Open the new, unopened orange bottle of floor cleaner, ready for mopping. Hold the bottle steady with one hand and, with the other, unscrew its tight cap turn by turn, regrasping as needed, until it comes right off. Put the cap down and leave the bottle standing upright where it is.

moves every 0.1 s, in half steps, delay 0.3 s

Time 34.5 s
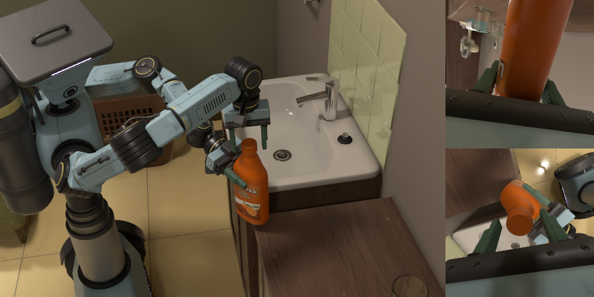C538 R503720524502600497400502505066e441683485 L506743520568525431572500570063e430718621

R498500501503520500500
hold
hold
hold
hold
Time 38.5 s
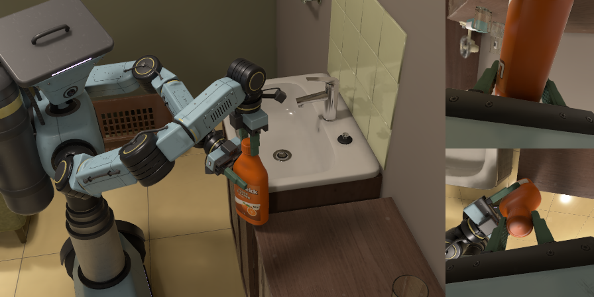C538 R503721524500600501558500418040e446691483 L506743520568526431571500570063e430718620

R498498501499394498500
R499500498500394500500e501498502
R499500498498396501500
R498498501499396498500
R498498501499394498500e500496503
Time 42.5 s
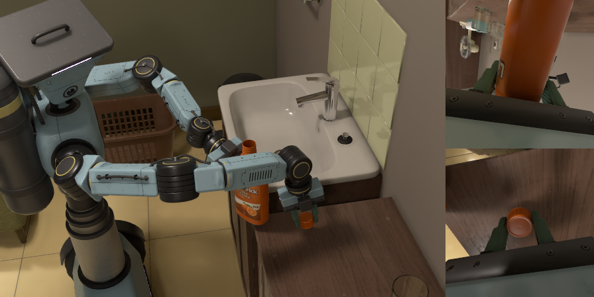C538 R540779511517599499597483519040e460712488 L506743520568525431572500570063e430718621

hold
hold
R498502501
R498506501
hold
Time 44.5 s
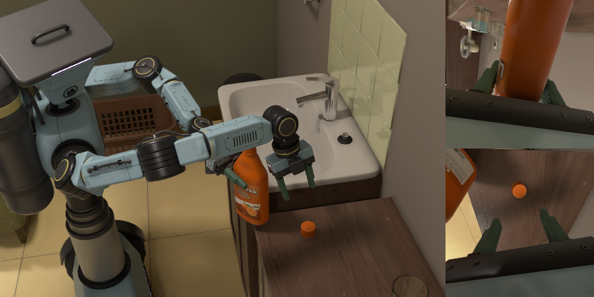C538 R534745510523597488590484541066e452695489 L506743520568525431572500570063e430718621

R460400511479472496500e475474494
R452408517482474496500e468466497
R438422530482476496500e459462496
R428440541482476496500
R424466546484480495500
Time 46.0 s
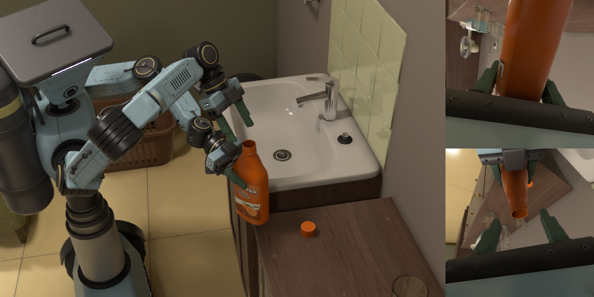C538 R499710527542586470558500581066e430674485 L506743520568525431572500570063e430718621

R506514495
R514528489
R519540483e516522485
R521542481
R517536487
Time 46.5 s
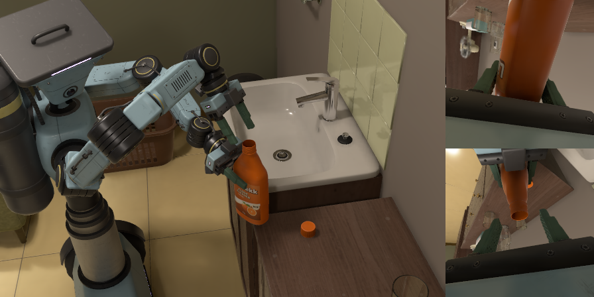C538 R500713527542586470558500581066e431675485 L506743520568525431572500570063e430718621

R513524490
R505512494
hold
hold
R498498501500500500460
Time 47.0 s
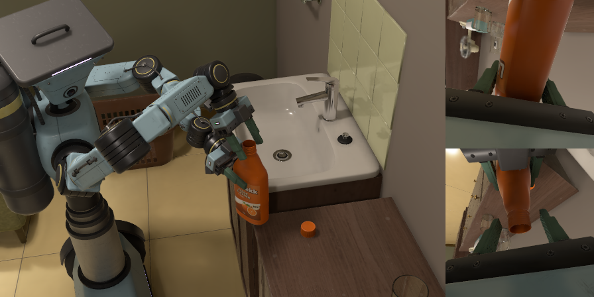C538 R505722523542586470558500581066e434680481 L506743520568525431572500570063e430718621

R498498501500500500460
R498500501500500500460
R498500501500500500460
R498500501500500500490
R500500500500500500490 L498494501499500498504
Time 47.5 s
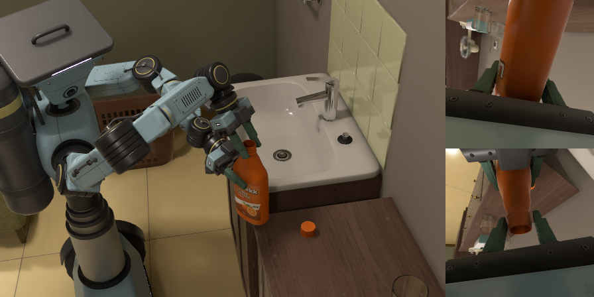C538 R505722522542586470558500581037e434680481 L506743520568525431572500570063e430718621

R500498500500500500490
hold
hold
R497500500
hold
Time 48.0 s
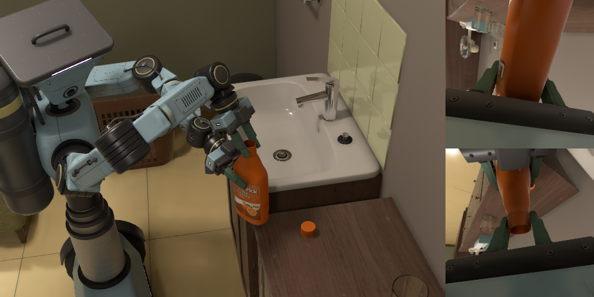C538 R505722523542586470558500581034e434680481 L506743520568525431571500570062e430718621

hold
hold
L500494503500500500540
L498494501500500500540
R500498500 L498498501499500498540
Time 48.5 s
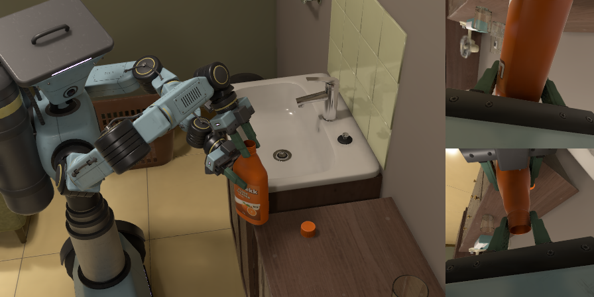C538 R505722523542586470558500581034e434680481 L506743520568525431572500570061e430718621

L497504500500500500527
hold
hold
L492500506
L481496517
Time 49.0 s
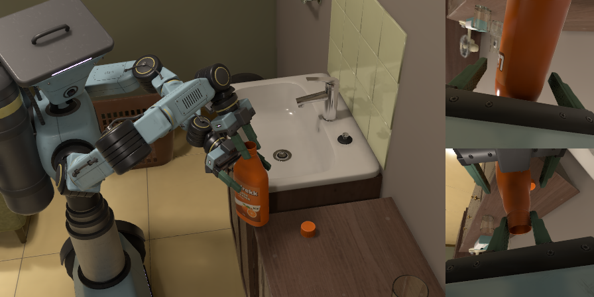C538 R505723522541586470558500581035e434680481 L506742520568525431571500570106e430718621

L467488533
L454482548
L444478558
L439476562
L443478557
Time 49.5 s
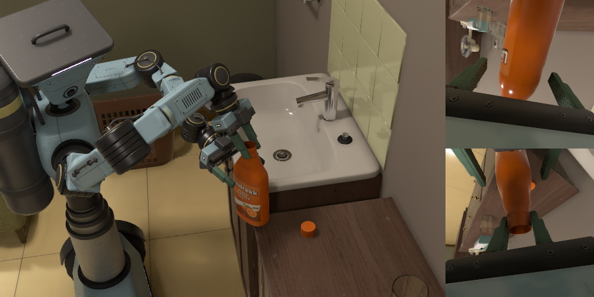C538 R505723522542586470558500581036e434680481 L501741525568525431571500570106e430717627

L453482547e487482558
L469488529e490486536
L487496513e495494514
L497500502498500501500e500500503
Le500498500
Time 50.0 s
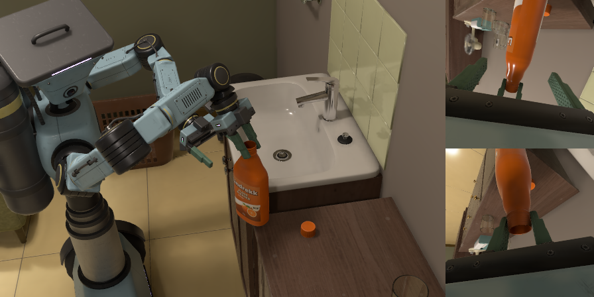C538 R505723522542586470558500581036e434680481 L488736539568525431571500570106e428713648

hold
hold
R505494486
R512494470
R520494454
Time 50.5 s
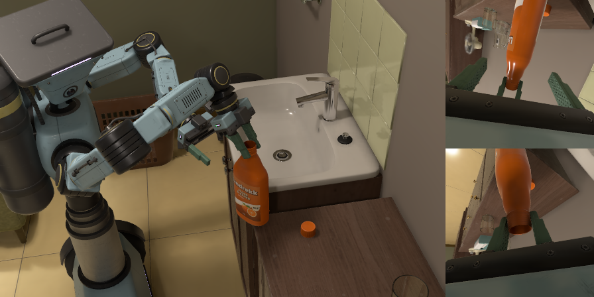C538 R505723522542586470558500581036e434680481 L486735541568525431571500570106e428712650

R526494445
R528492435
R530492431e499524473
R532492430e502524476
R532494430e500520480
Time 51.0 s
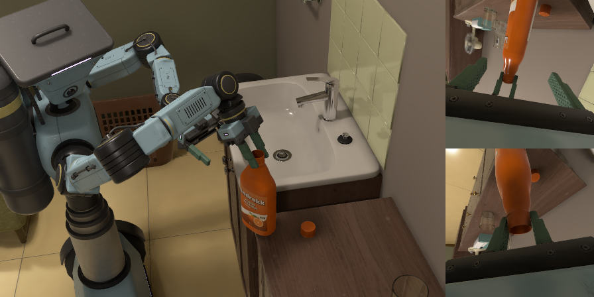C538 R510723511541586470558500581036e434683477 L486735541568525431571500570106e428712650

R530494431e501518484
R530492431e503516488
R532492430e504512492
R533492432e506512495
R530492431e510512497
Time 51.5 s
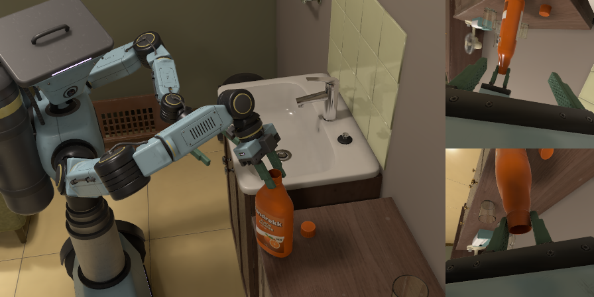C538 R519723494542586471558500581036e434689470 L486735541568525431571500570106e428712650

R530492431e511510501
R530492431e514510505
R532492433
R532494433
R531494436
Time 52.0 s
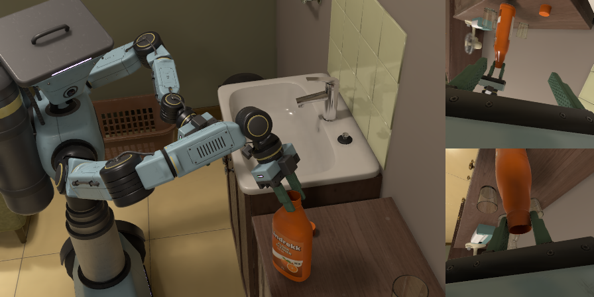C538 R529722472542586471558500581036e436693469 L486735541568525431571500570106e428712650

R526502445
R520512457
R510518474
R503518490
R498508501
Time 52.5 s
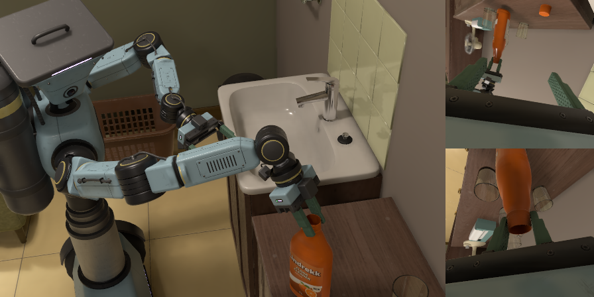C538 R538724454542586471558499581036e442696473 L486735541568525431571500570106e428712650

R497502502
hold
hold
R498502501501500502534
hold
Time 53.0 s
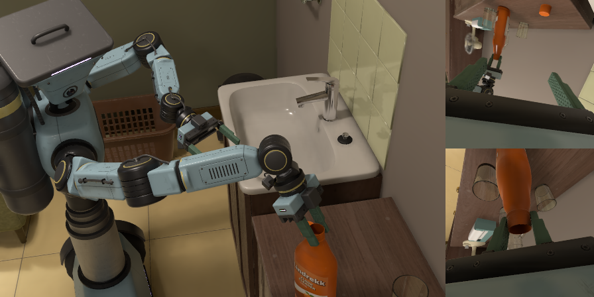C538 R539727452542585470558500581036e443698473 L486735541568525431571500570106e428712650

hold
hold
hold
hold
R498498501
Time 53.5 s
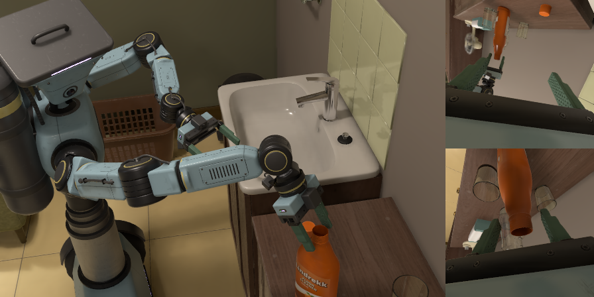C538 R539727452542586471558500581069e443698473 L486735541568525431571500570106e428712650

R491484505
R482466509
R469446516
R458434517
R448428515e466476486
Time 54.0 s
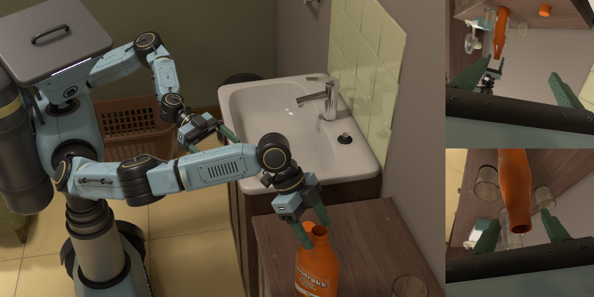C538 R538725453542586471558500581070e443698472 L486735541568525431571500570106e428712650

R443430511e465480484
R449442506
R458458502
R477478500 L500500500
hold
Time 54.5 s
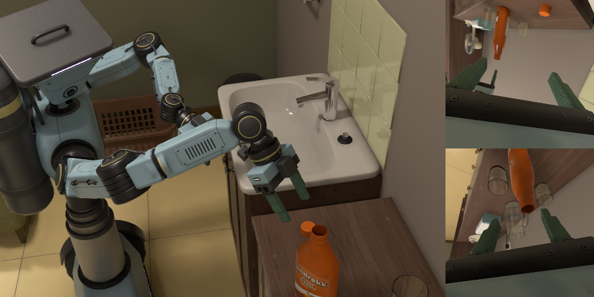C538 R525707456542586470558500581070e434691469 L486735541568525431571500570106e428712650

hold
hold
hold
R500500500
hold
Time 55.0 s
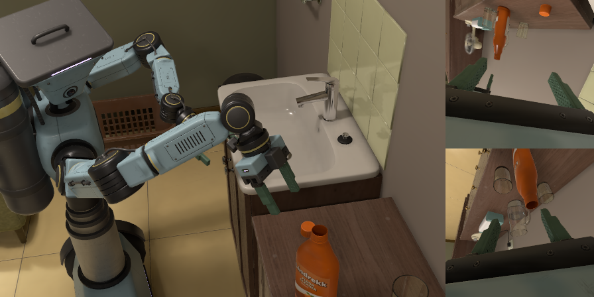C538 R521703456542586470558500581070e431689468 L486735541568525431571500570106e428712650

R503500500
hold
R500500500
hold
hold
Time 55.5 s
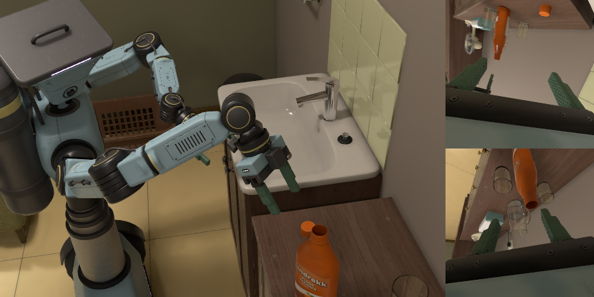C538 R521703456542586470558500581070e431689468 L486735541568525431571500570106e428712650

hold
hold
hold
hold
hold
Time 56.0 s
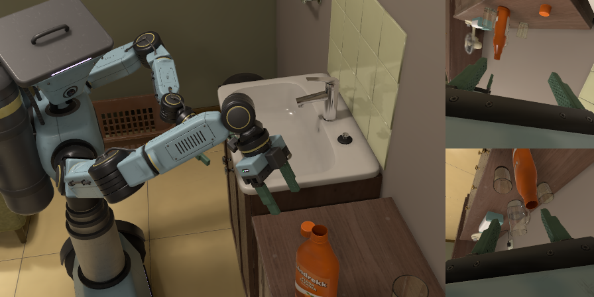C538 R521703456542586470558500581070e431689468 L486735541568525431571500570106e428712650

hold
hold
hold
hold
hold
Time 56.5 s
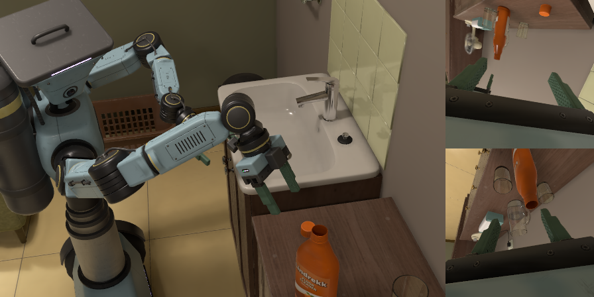C538 R521703456542586470558500581070e431689468 L486735541568525431571500570106e428712650

done
